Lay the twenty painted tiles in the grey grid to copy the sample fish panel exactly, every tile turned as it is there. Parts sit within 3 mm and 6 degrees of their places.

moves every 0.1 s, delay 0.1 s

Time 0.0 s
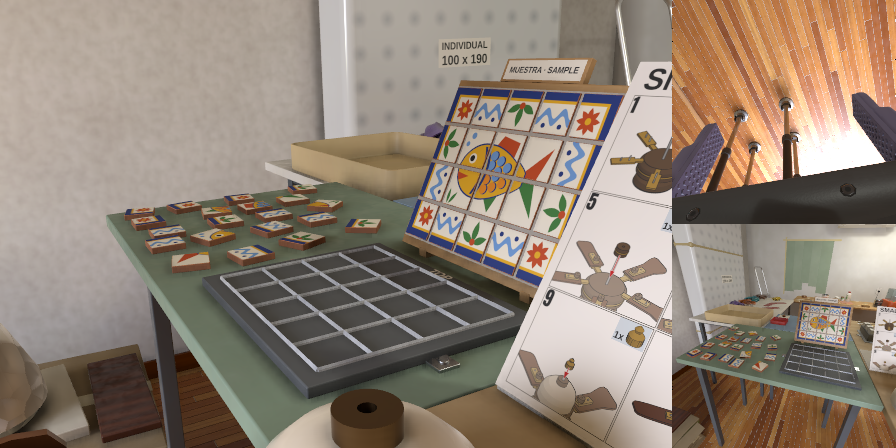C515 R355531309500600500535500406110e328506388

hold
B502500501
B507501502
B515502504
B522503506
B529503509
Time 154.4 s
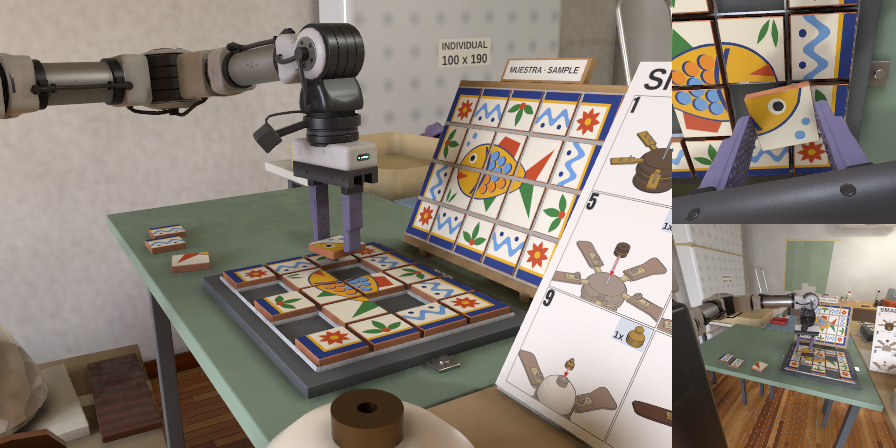C515 R500563437500600500445499583051e437511499

R506500495500507500500
hold
hold
hold
R499505500
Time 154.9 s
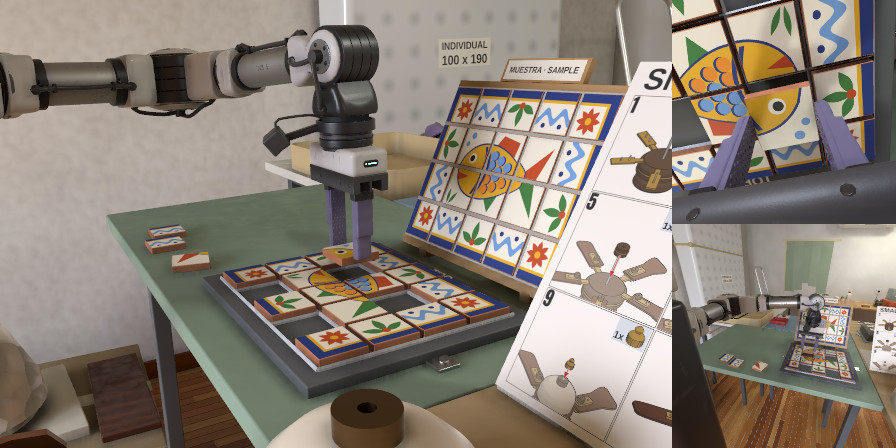C515 R502564435500600501453499588051e438511497

R499509500
R500510500
R500509500
R500508500
R500505500
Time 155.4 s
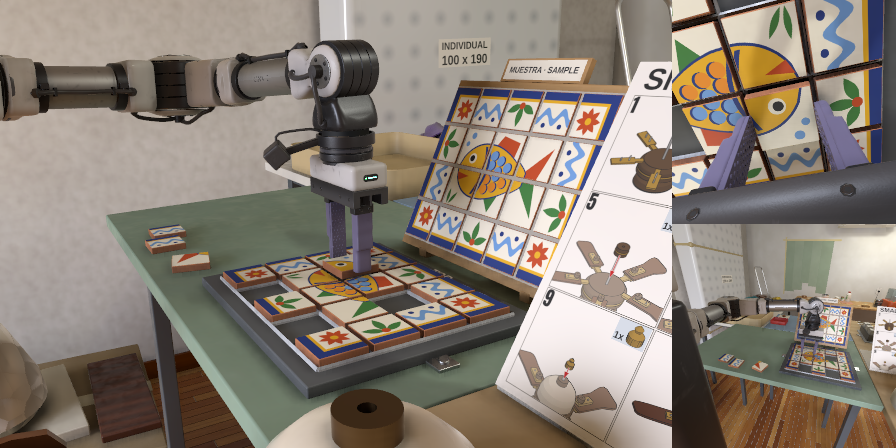C515 R502568435499600501453499588051e438514497

R500503500
R500501500500500500510
R500500500500500500509
hold
hold
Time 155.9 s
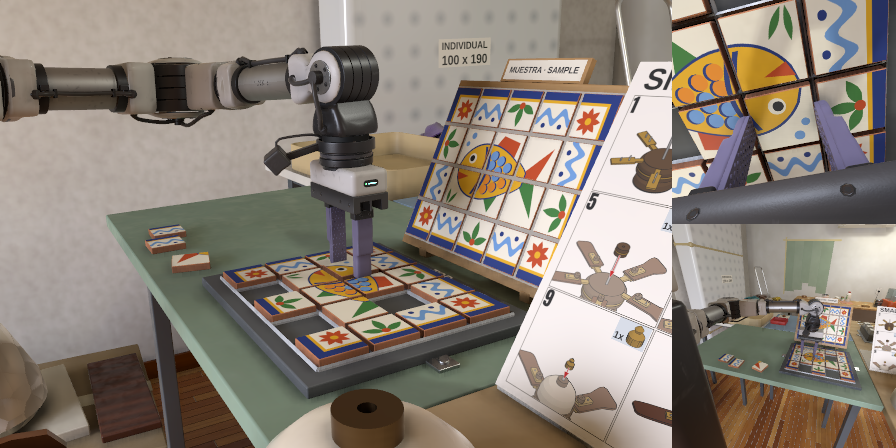C515 R502569435500600501453499588061e438515497

hold
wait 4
R500493500
R498486501
R491482504500502500500
R483482509500503500500
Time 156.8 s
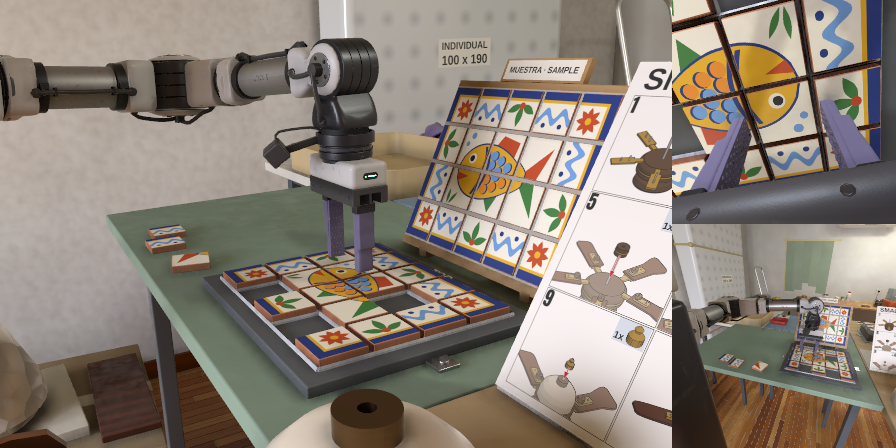C515 R501565436500600501453499588060e437513499

R472486513500504500500
R464490517500505500500
R457493521500505501500
R452496523500505501500
R450500523500506500500e461503529
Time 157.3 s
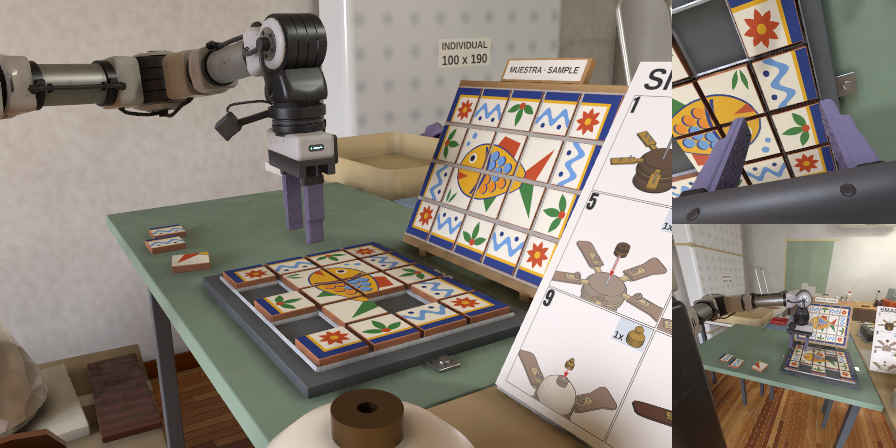C515 R482559444500600501461499592060e422513512

R450504524500506500500e457504528
R450507524500505501500e454507526
R451509523500505501500e452508523
R457511520500505501500e456509518
R465510516500505501500e461508514
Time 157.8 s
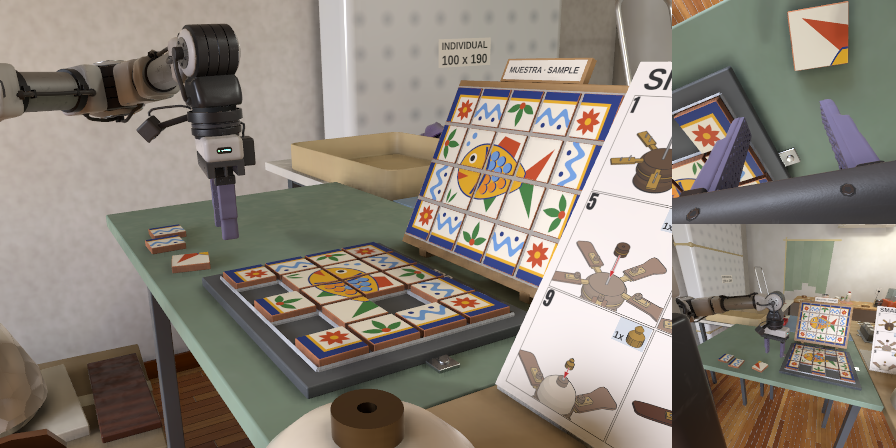C515 R456562456501600501470500595060e397517525

R475508512500504501500
R484506508500503501500
R492503504
hold
hold
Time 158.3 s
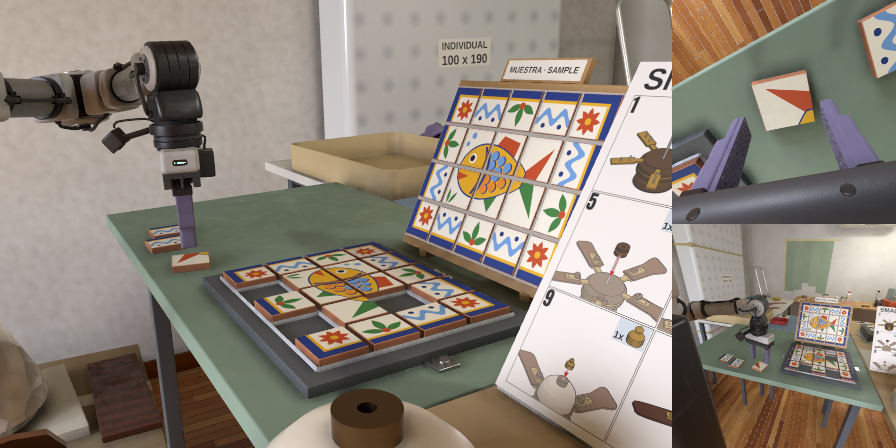C515 R446565460500600500475500597060e388519528

hold
R500506500
R500513500
R500515501
R500513501
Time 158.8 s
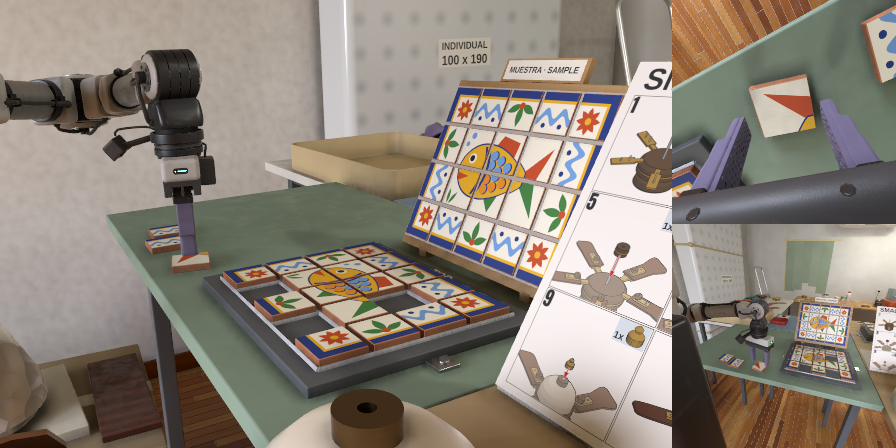C515 R446569461500600500475500597060e387521528

R500510500
R500506499
R500504500
R500502500500500500487
hold
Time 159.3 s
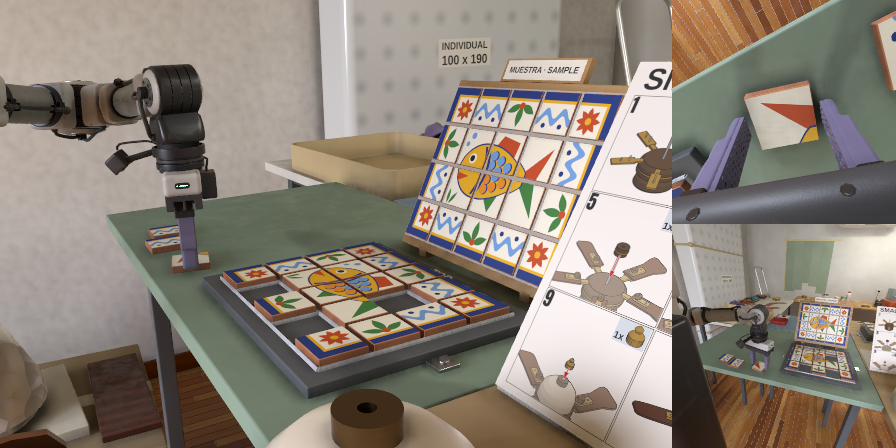C515 R446573461500600500475500597060e387523527

hold
hold
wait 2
R500499500500500500494
R500493500
R501486499500499500500
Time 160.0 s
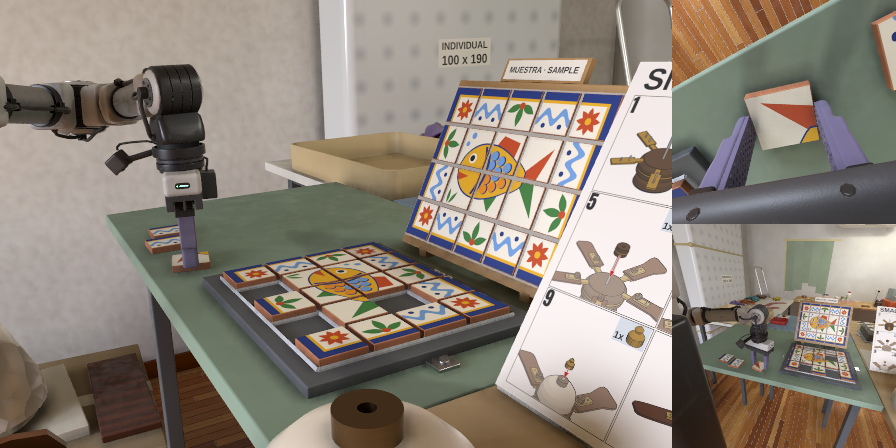C515 R446571461500600500475500597051e387522527

R507483494500493500500
R515482488500486500500
R525485482500478500500e536489490
R532489476500472500500e544489485
R539493471500470500500e550491478
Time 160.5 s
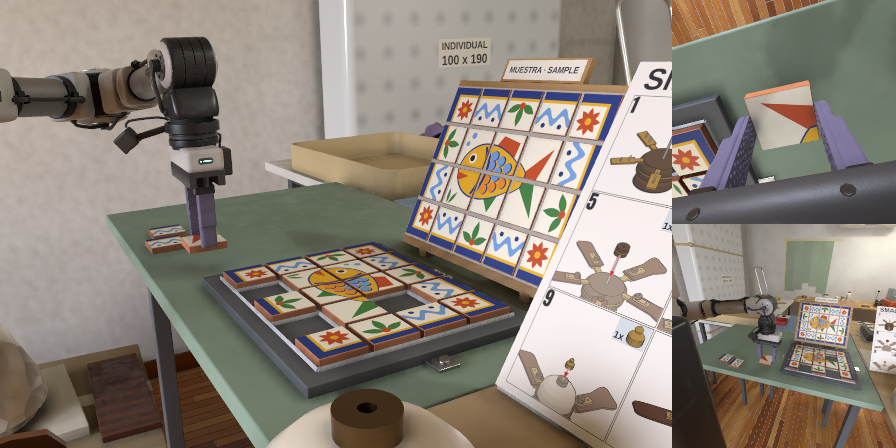C515 R456563453499600500446499584051e402517523

R542496468500470500500e551493473
R543499467500469499500e546495473
R544501467500469499500e545497468
R544500466500469499500e542498466
R544500466500469499500e539496464
